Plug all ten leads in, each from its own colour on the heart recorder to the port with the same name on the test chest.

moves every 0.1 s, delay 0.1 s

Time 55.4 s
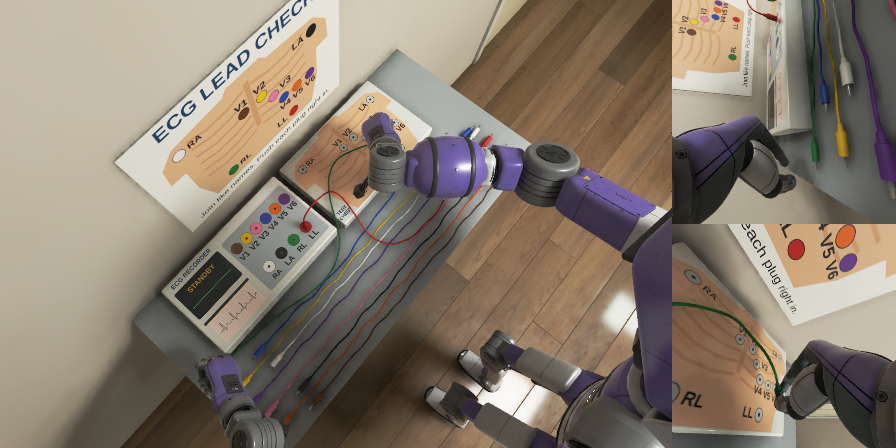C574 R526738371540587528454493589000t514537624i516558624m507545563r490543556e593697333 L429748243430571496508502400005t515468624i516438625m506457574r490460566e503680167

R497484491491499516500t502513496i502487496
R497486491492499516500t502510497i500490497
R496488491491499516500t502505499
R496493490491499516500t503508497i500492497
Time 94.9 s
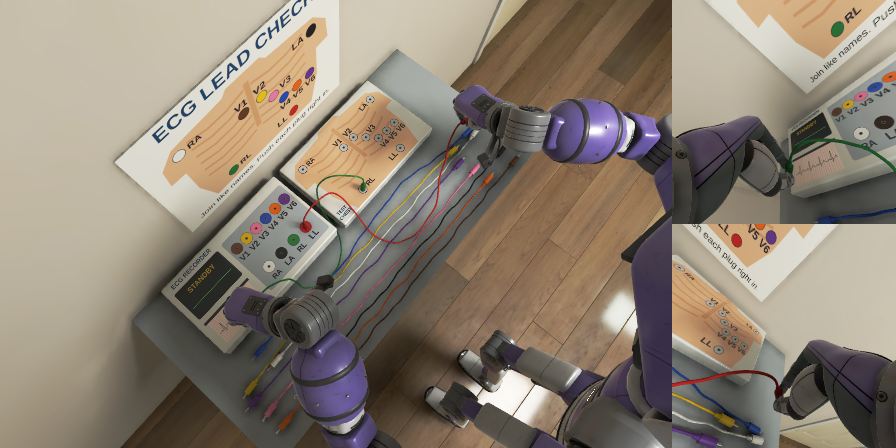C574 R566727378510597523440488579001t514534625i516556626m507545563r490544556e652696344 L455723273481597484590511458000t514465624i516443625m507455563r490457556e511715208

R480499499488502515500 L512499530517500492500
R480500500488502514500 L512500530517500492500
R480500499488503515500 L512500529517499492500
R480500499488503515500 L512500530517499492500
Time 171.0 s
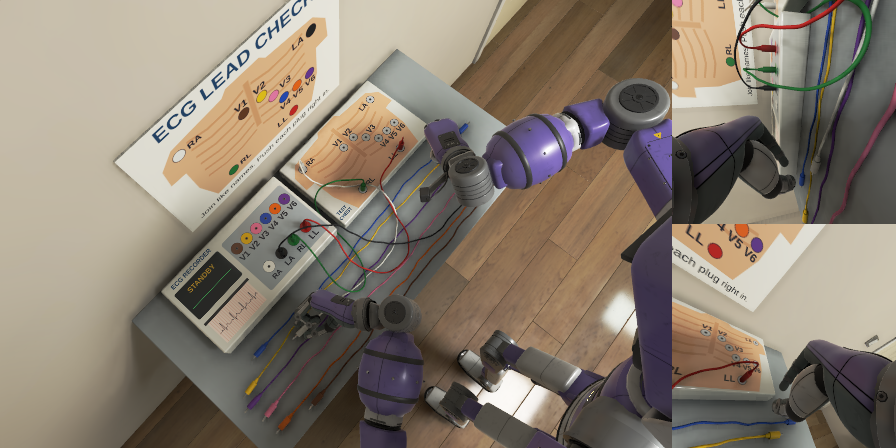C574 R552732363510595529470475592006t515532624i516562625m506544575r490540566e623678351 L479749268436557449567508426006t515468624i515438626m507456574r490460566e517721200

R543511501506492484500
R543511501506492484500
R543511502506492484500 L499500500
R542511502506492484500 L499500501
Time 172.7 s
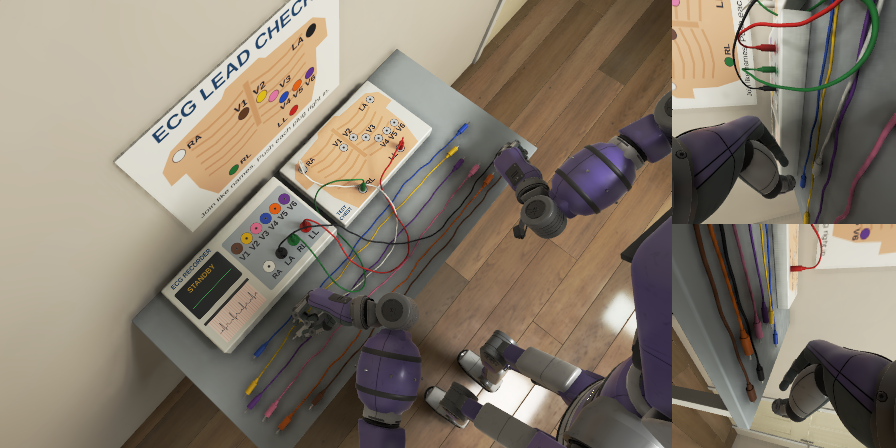C574 R603749366551557564425492566006t515532625i516562625m506544575r490540566e651680350 L478749268436557448567508426006t515468624i515438626m507456574r490460566e517721201

R500503500 L500504500
R501508500 L501509500
R501513500500499500500 L501513500
R501515500 L501515500501500500500
R502515500 L501516499
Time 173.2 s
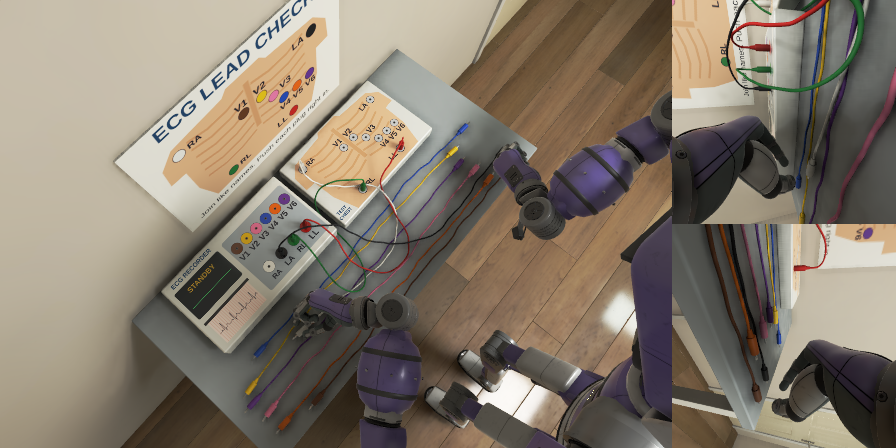C574 R603752366551557565425492566006t515532625i516562625m506544575r490540566e650681350 L478752268436557448567508426006t515468624i515438626m507456574r490460566e518722201

R501514500500500501500 L501516499
R501513500 L500513500
R500511500 L500510500e500500501
R500507500e502507498 L500507500
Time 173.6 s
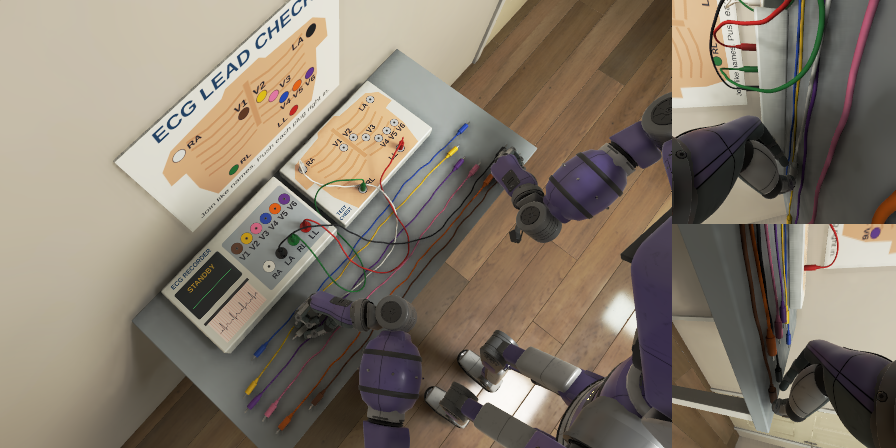C574 R604758366550557565425492565006t515532625i516562625m506544575r490540566e648684349 L479759268436557449567508426006t515468624i515438626m507456574r490460566e520724200

R500504500e504506497 L500505500
Re503503498
Lt502500501
Li500501500
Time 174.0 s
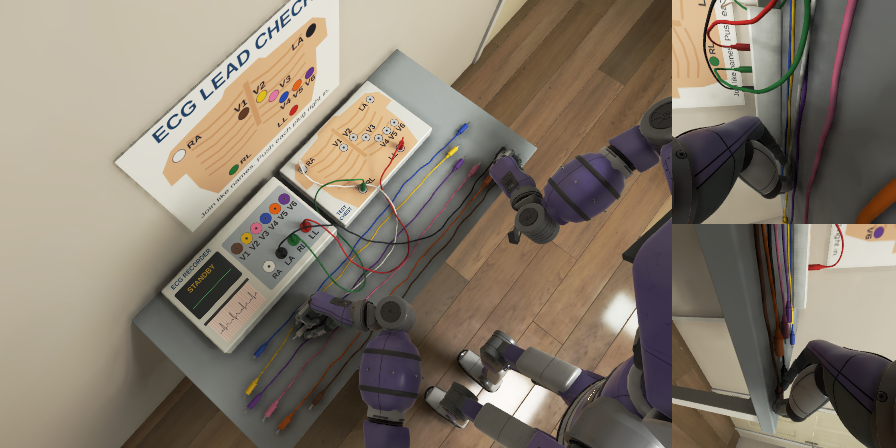C574 R604760366550557565425492565006t514532624i516562625m506544575r490540566e649687348 L479761268436557449567509426006t514468624i515438626m507456574r490460566e520724201

hold
Rt501503500i500499500 Lt502497500i500504500
Rt501505500i500496500 Lt502494500i501506500
Li501507500
Rt501505500i500496500 Lt501494500i501509499
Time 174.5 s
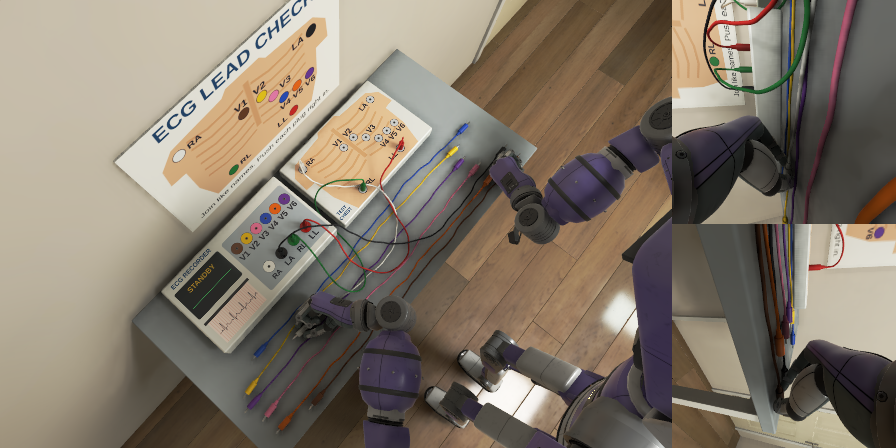C574 R604761366550557565425492565003t514534624i516560625m506544575r490540566e649687348 L479761268436557449567509426003t513466625i515438626m507456574r490460566e520724201

Rt501503499i500498499m500500499 Lt501497499i501507498
Rt502507498i501494498m500500498r500500498 Lt502492498i502512497r500500499
Rt502510497i502491497m500500497r500500497 L500502499500499499500t503487496i503516495m500500497r500500497
Rt502506498i501495498m500500497r500500497 Lt503484495i503518494
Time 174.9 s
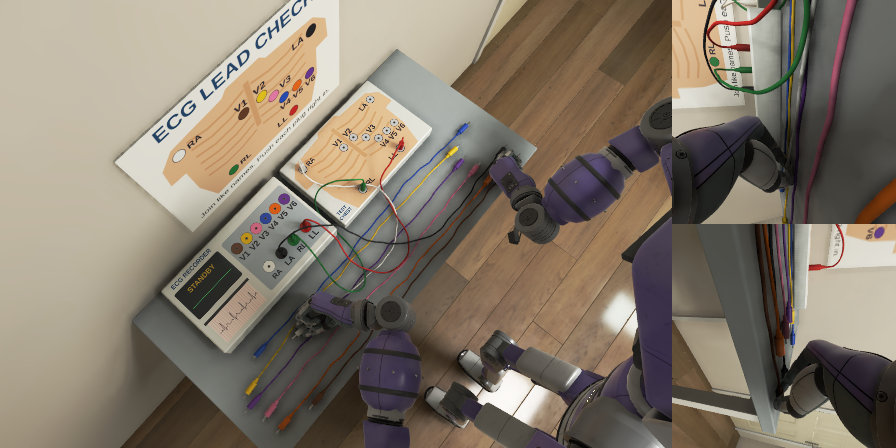C574 R604761366550557565425492565001t514536624i516559625m506544574r490540566e649687348 L479761269436557449567509426000t513464625i515441627m507456574r490460566e520724201

Rt501504499i500496499m500500497r500500497 Lm500500497r500500497
Rm500500497r500500497 Lm500500497r500500497
Rm500500497 Lm500500497
Rm500500497r500501498 Lm500500497r500500497
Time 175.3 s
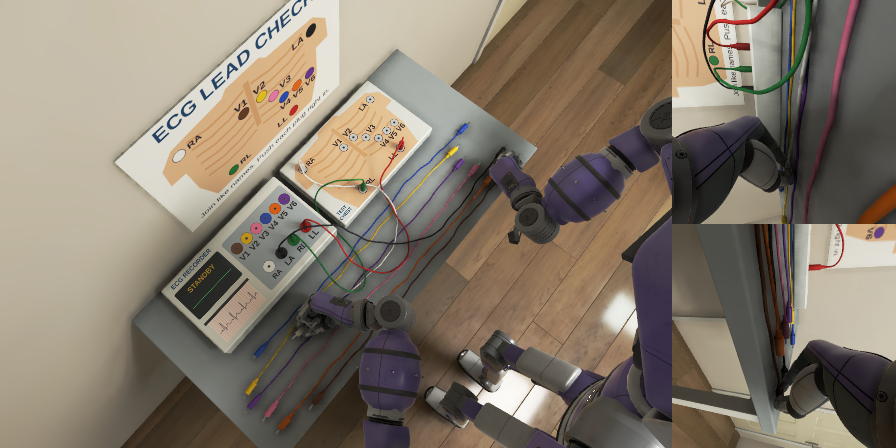C574 R604761366550557565425492565001t514536624i516559625m506544570r490540562e649687348 L479761268437558449567508426000t513463625i516442627m507456570r490460562e520724201

hold
Rt501506498i501494498r500501499 L500501499t503483494i503520493m500500497r500499497
Rt501509497i501492497m500500497r500501498 Lt505476491i505526489m500500497
R500499500i502491497 L500500499t504475490i505527488m500500497r500499498
R500497500t502510497i502491497m500500497r500501498 L500498499m500499498r500499499
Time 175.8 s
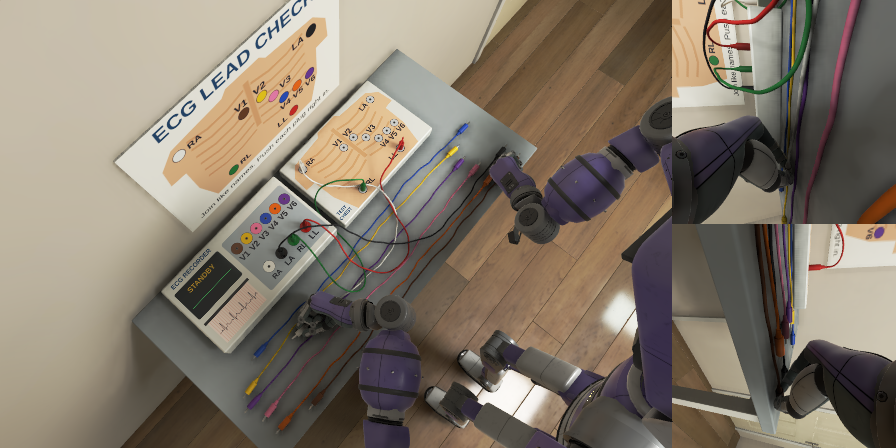C574 R604761366550557565425492565000t514536624i516559625m506544566r490542559e649687348 L479761268437558449567508426000t513463625i516442627m507456565r490459557e520724201

R500495500m500501498r500501498 L500496499m500499498r500499499
R500492500m500501498 L500492500t504481493i503520492r500499499
R500491500 L500490500t504487496i502514495r500499499
R500494500 L500493500
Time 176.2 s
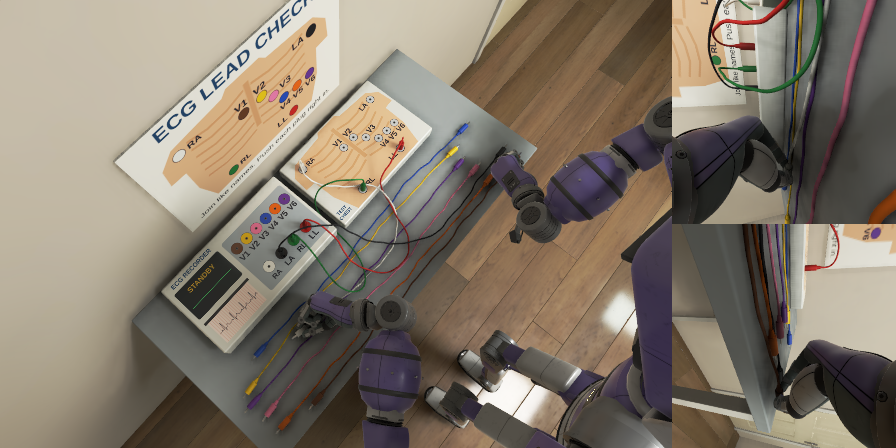C574 R604758366550557565425492565000t515536624i517558625m506545563r490543556e650686348 L479758268437558449567508426000t513463625i516443626m507455563r490458556e519723201

hold
hold
hold
R499496500499500501500 L500495501501500499500
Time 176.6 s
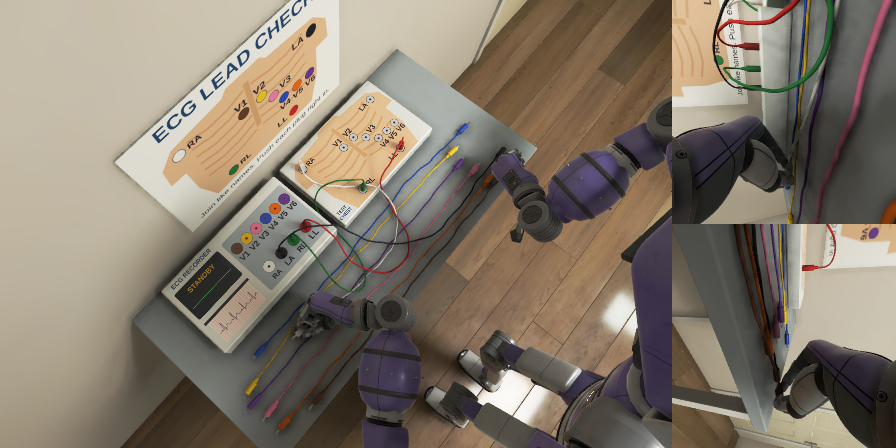C574 R604757366550557565425492565000t515536624i517559625m506545563r490543556e651685349 L479757268437558448567508427000t514464625i517442627m507455563r490457556e519723201

R496490501497500503500 L499490501503499498500
R487482502494501507500 L496481503507498495500
R478476503491502511500 L494474506511497492500
R468473504489503513500 L492470509514497490500
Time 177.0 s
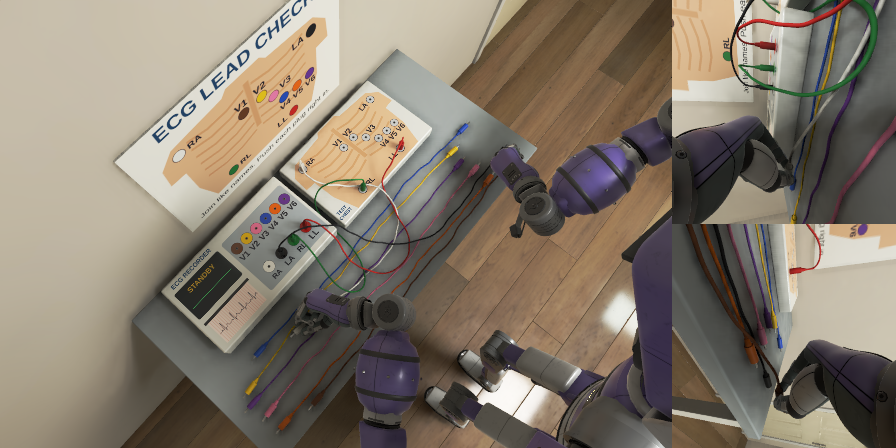C574 R600751366546565560426491567000t515536624i517558625m506545563r490543556e653682349 L478751269441565452569510429000t514464625i517442627m507455563r490457556e518722200

R463472505489503514500e495484505 L491469511515496489500e490491504
R460471505488503514500 L491467512515496489500
R460471506488503514500 L491466512515496489500
R461471506488503515500 L491467511515496489500
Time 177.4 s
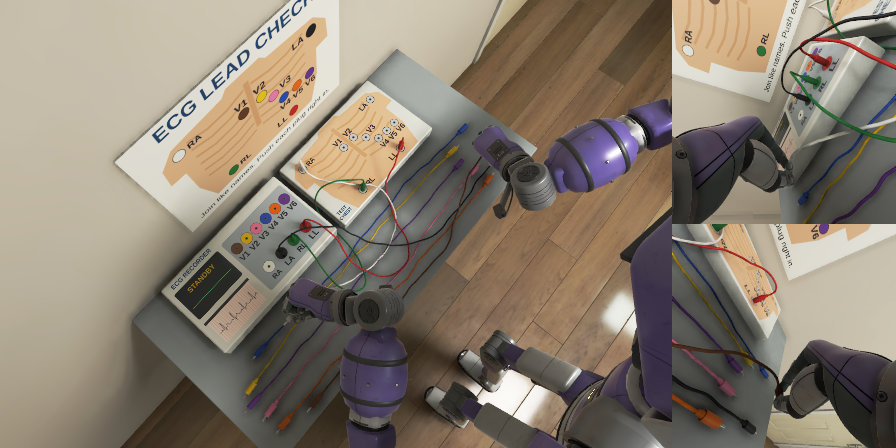C574 R583739368533583545432488572000t515536624i517558625m506545563r490543556e652675350 L475738275456583466575513435000t514464625i517442627m507455563r490457556e514718202

R460471506488503515500 L490468511516496489500
R460476505488502515500 L490473511515496489500
R459480506488502515500 L490478511515496489500
R458488506488503515500t502512496i501488496e482495503 L490486511516496490500
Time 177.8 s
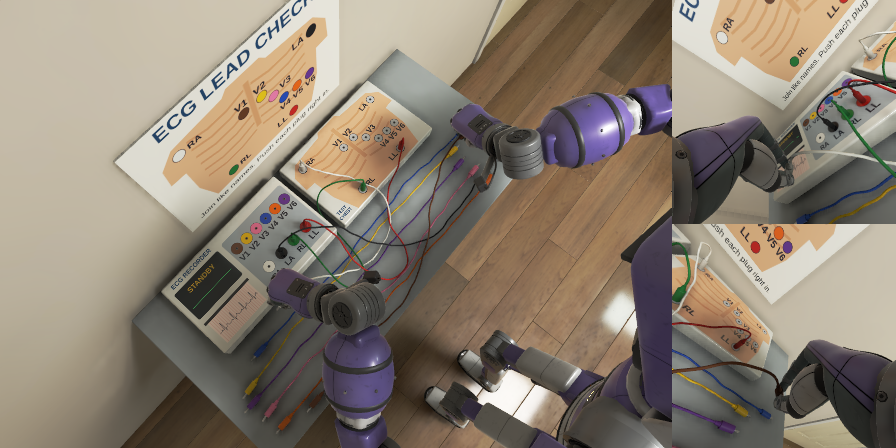C574 R564729369514595527438487577000t515536624i517558625m506545563r490543556e647672352 L471725280473595485581514443000t514464625i517442627m507455563r490457556e512716206

R458494506488503515500t502514495i501486495 L490494510515496490500
R458498506488503515500t502516494i502484494 L490498510515496489500
R458500506488503515500t503518493i503483493 L491500511516496489500
R456501506488503515500t503520492i504480492 L491501511516496489500
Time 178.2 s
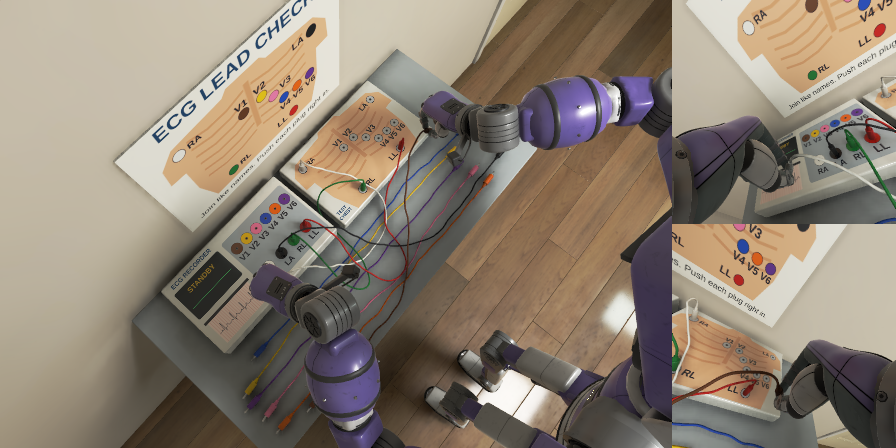C574 R545726371494599508444490582000t514537624i516558625m506545563r490543556e638671353 L467723286490599507587512452000t514464625i517442627m507455563r490457556e512716209

R457501506489503515500t503521492i504479491 L490500510515496490500
R458502506489503515500e477507498 L490500510515496490500e503503502
R457502506488502515500 L491501511516496489500
R458502506489502515500t507520493 L491502510515496489500
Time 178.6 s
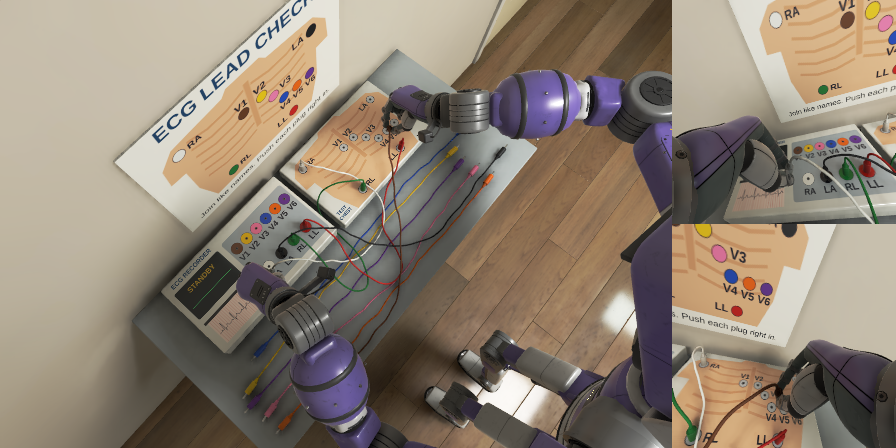C574 R525726373472595491450494586000t511539623i521557625m506545563r490543556e628675352 L464723292505595530591508460000t514464625i517442627m507455563r490457556e514718210

R459504506489503514500t509519493 L491503510515496490500
R465509505491503512500 L493507509513497492500
R474515504493502509500t510519492 L494513507509498494500
R484522502495502506500 L495520506506498496500
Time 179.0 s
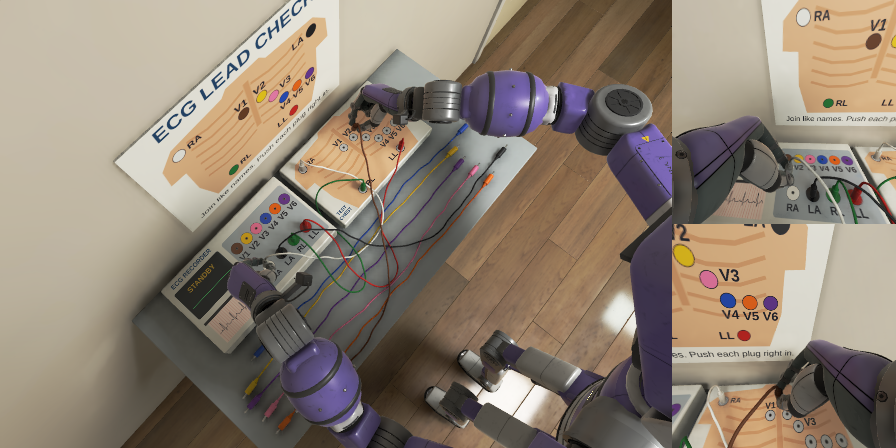C574 R507728375454586477454498589000t511539623i521557625m506545563r490543556e616680349 L461725297516586549594502465000t514464625i517442627m507455563r490457556e517720212

R492525501498501504500t511519492i499479490 L497524505504499498500
R496527501t511516494i498482492r500501499 L498525504502499499500
R497525501500500501500t510510497i498489496m500500499e493509495 L498523503501499499500
R498519500499501501500t507509497i500492497 L498518503501500499500
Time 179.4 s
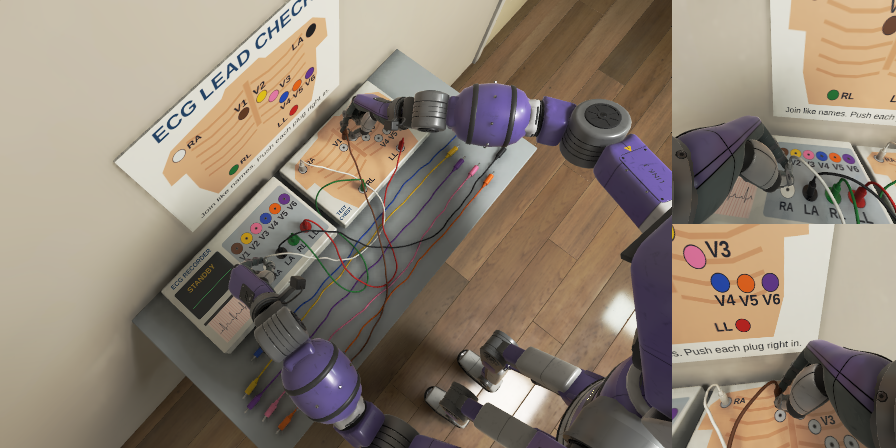C574 R503738375449582475455500589000t517541623i517552623m506545563r490543556e611686346 L459735299518583553594500467000t514464625i517442627m507455563r490457556e520723213

R498513500t497506498i500496499 L499512502
Rt497508497i501493498 L500505500
Rt496500502i499501502m500498512r500497511
Ri500500502 L500500500
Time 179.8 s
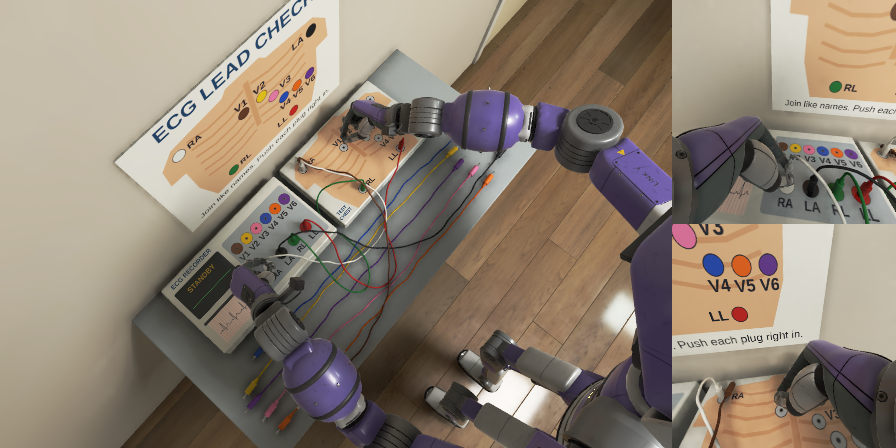C574 R502743375448582474455500589000t517542623i517553624m506545562r490543556e609688345 L459739300519582554594500467000t514464625i517442627m507455563r490457556e521724213

Rt499501501i500498501
Rt500504499i501495499r500500502
Rt501514495i502486495m500500498r500500498
Rt502520492i504481492m500500497r500500497
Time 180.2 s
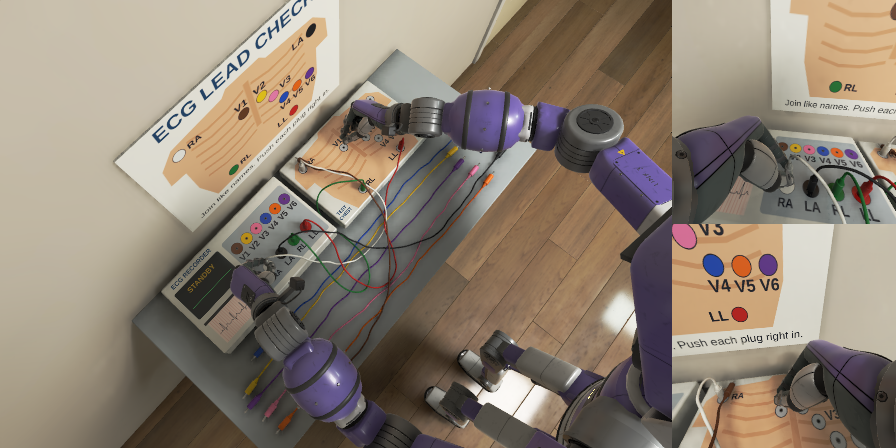C574 R502743375448582474455500590000t515541625i517553626m506543574r490541566e609688345 L459739300519582554594500467000t514464625i517442627m507455563r490457556e521724213

Rt501511496i502490496m500500497r500500497
Rt501505499i501496499m500500497r500500497
Rt500504499i501497499m500500497r500500497
Rt500504498m500500497r500500497
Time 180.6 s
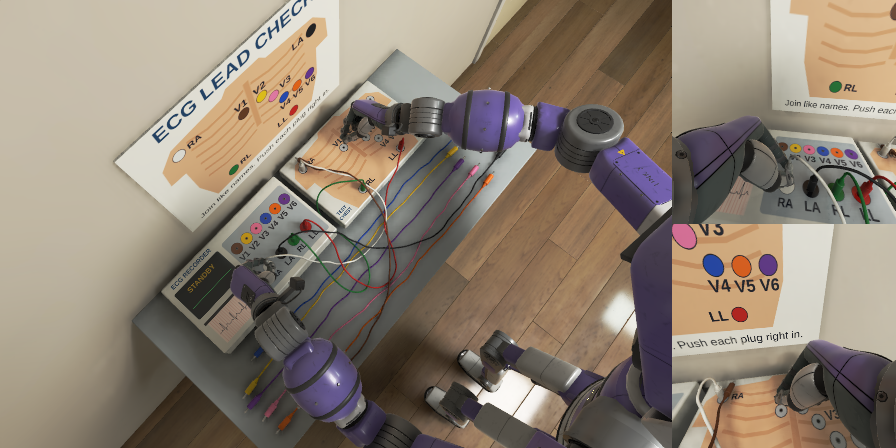C574 R502743375448582474455500590000t515542625i517553626m506543570r490541562e609688345 L459739300519582554594500467000t514464625i517442627m507455563r490457556e521724213

Rr500501498
Rr500501500
Lt503485495i501514496
hold
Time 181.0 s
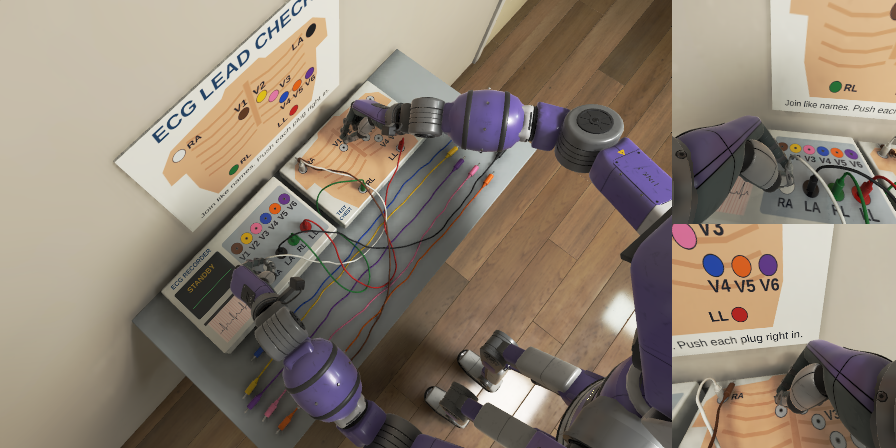C574 R502743375448582474455500590000t515542624i517553626m506543568r490542560e609688345 L459739300519582554594500467000t514464625i517442627m507455563r490457556e521724213

hold
hold
hold
L500502500
Rt501504499m500500501 L500505500501500500500
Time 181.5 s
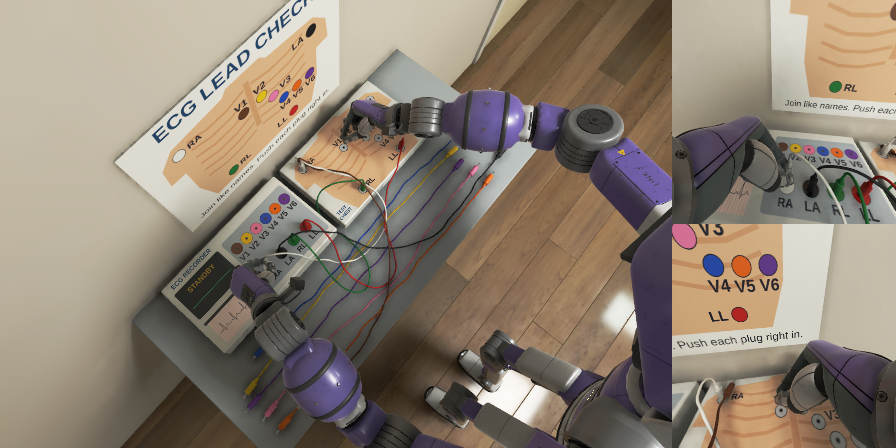C574 R502743375448582474455500590000t515542624i517553626m506543568r490542560e609688345 L459739300519582554594500467000t514463625i516442627m507455563r490457556e521724213

L500508500
L499508499
Rt500504498i501497499 L500507500
L500507500
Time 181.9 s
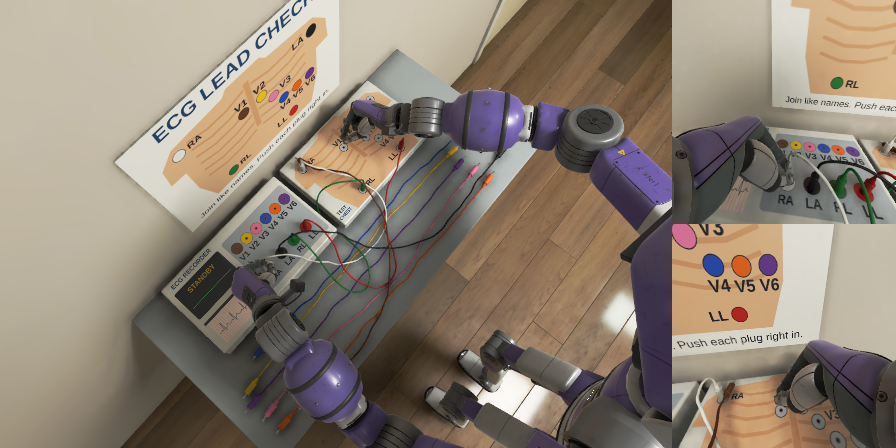C574 R502743375448582474455500590000t515542624i517553626m506543568r490542560e609688345 L459742299519582555594500467000t514463625i516442627m507455563r490457556e522725212

L501507500
L501506499t502484495i503517494
Lt501482494i503519493
Lt501480493i504521492
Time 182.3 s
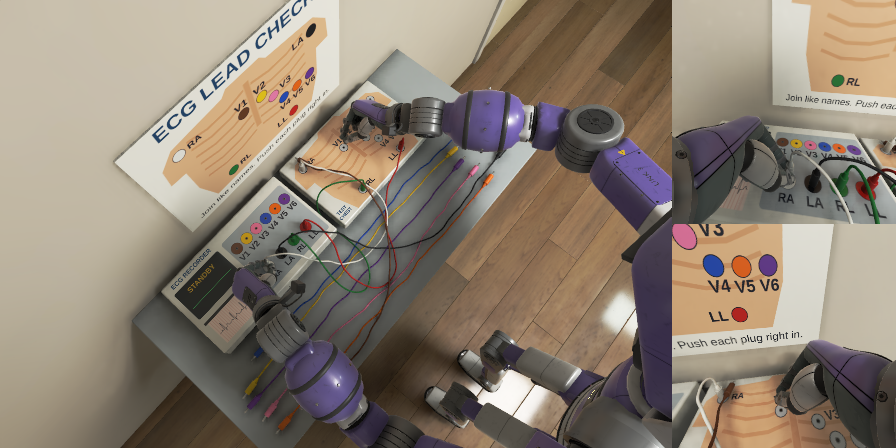C574 R502742375448582474455500590000t515542624i518553626m506543568r490542560e609688345 L459743299519581555594501467000t515463625i516442627m507455563r490457556e523726212

Lt502477491i504523490
Rt500503499 Lt502475490i504525489
Lt503475489i502526488
L500502501t504471487i503529486
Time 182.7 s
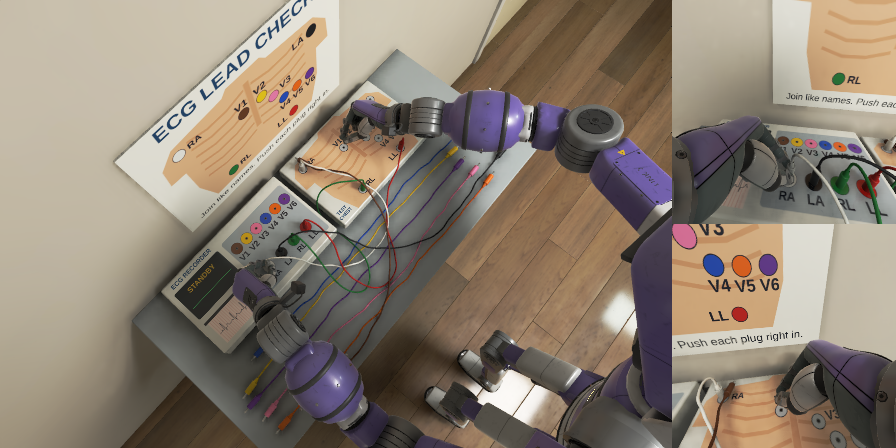C574 R502743375448582474455500589000t515542624i518553626m506543568r490542560e609688345 L459744299519582555594501467000t514462625i519443627m507455563r490457556e523726212

L500504500t506469485i505531484
L500505500500500500500t506468485i506532484
L500505500
L503504503t507480491i505524488
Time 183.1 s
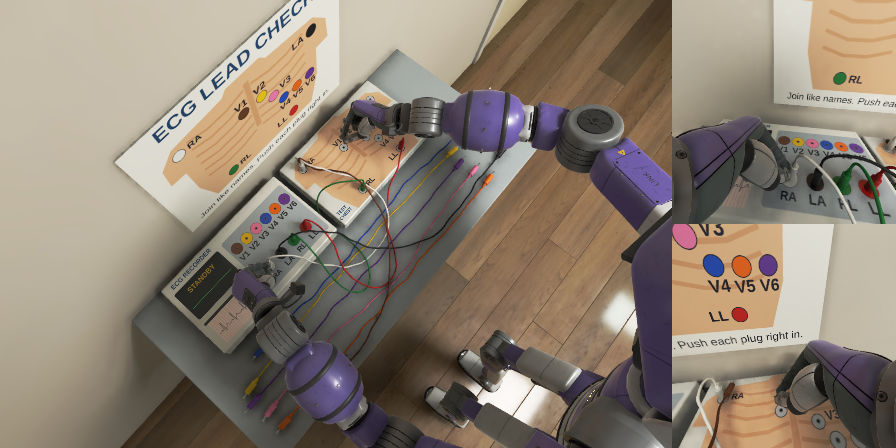C574 R502743375448582474455500589000t515541624i518553626m506543568r490542560e609688345 L458745299518582555594501467000t511455622i517448625m507455563r490457556e523726212

Lt506486494i503519491m500500501r500500501
L504504502t506492497i502514494m500500502
L503505502t505497499i501508497m500501503r500501503
L503507502t505499500i501506498m500501504r500502503
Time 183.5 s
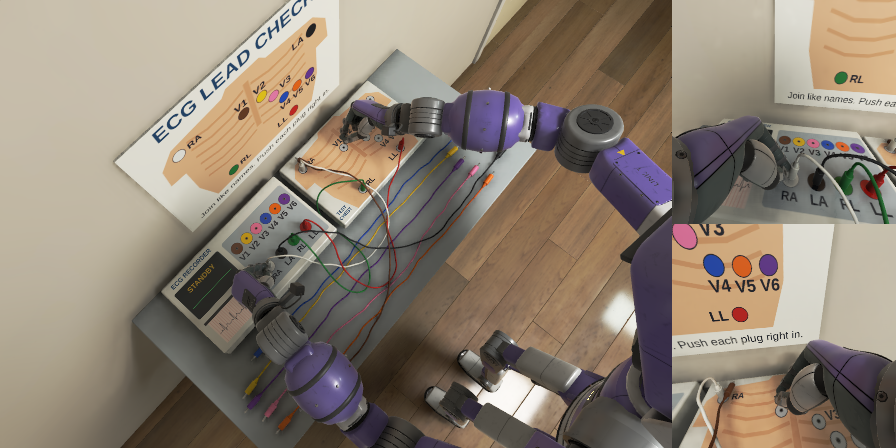C574 R502743375448582474455500590000t515541624i518553626m506543568r490542560e609688345 L458745299518581555595501467000t511454622i517448625m507455564r490457556e523726212

L504508502m500501504r500502504
L504509502
L504509502m500500502r500500502
L504508502
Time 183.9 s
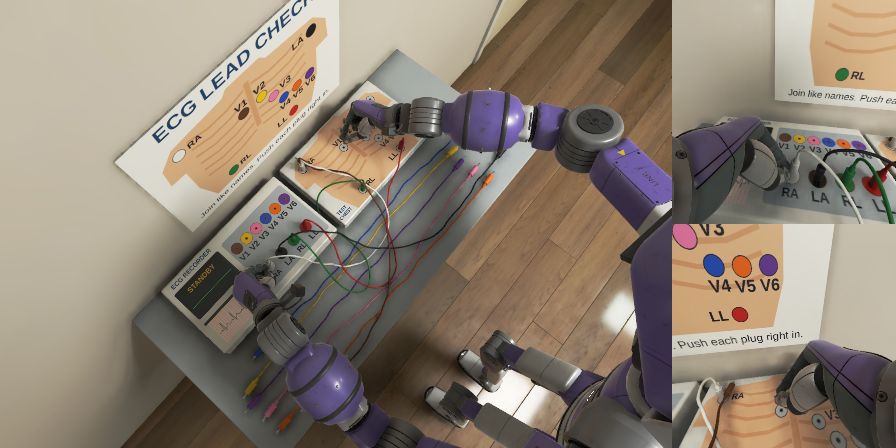C574 R502742375448582474455500590000t515541624i518553626m506543568r490542560e609688345 L458747298518581555595501467000t512457623i516447626m507457568r490459561e524726211

Lr500500501
Lm500500501
hold
hold
L502503502t503498500i501507498r500500501
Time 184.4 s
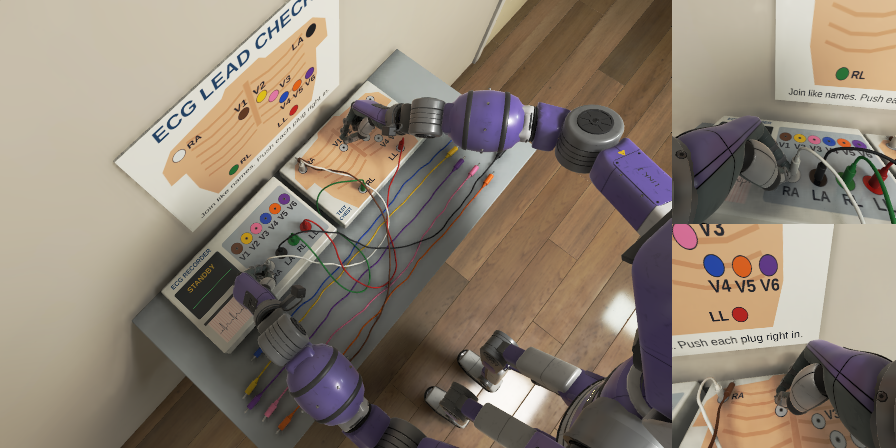C574 R502742375448582474455500590000t515541624i518553626m506543568r490542560e609688345 L458747298518581555595502467000t513456623i516446626m507456570r490459562e524727211

L500499500t502504501i500501499m499500502r500500502
L500498500t502510502i499495500m499500504r500501503
Lt502511502i499492500r500501503
L501498501t502509501i499492500
